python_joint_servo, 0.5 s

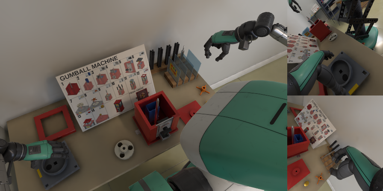R joints 74 93 -41 125 99 -71 10, 432 -303 318, 1 2 -100, 91 42 1, 23, tips 15 28 124, 24 66 126, 6 65 125, -10 40 66, -21 39 60. L joints 91 72 -98 65 130 -87 -113, 453 458 76, -1 0 -100, 16 99 0, 96, tips 15 18 120, 21 -112 121, 4 -112 122, -13 -113 118, -28 -110 98. Torso joints 206. Base. Camera 58 255 925, 48 -29 -83, -50 -86 1
right.servo_j([1.295, 1.631, -0.710, 2.175, 1.736, -1.240, 0.175])
right.gripper.move(0.023)
right.move_thumb(0.015, 0.028, 0.124)
right.move_index(0.024, 0.066, 0.126)
right.move_middle(0.006, 0.065, 0.125)
right.move_ring(-0.010, 0.040, 0.066)
right.move_little(-0.021, 0.039, 0.060)
left.servo_j([1.594, 1.250, -1.718, 1.130, 2.268, -1.522, -1.964])
left.gripper.move(0.096)
left.move_thumb(0.015, 0.018, 0.120)
left.move_index(0.021, -0.112, 0.121)
left.move_middle(0.004, -0.112, 0.122)
left.move_ring(-0.013, -0.113, 0.118)
left.move_little(-0.028, -0.110, 0.098)
torso.move(0.206)
base.move(0.000, 0.000, 0.000)

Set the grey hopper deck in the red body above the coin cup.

left.servo_j([1.575, 1.236, -1.718, 1.117, 2.272, -1.506, -1.973])
left.move_thumb(0.015, 0.019, 0.119)
left.move_index(0.021, -0.112, 0.120)
left.move_middle(0.004, -0.113, 0.122)
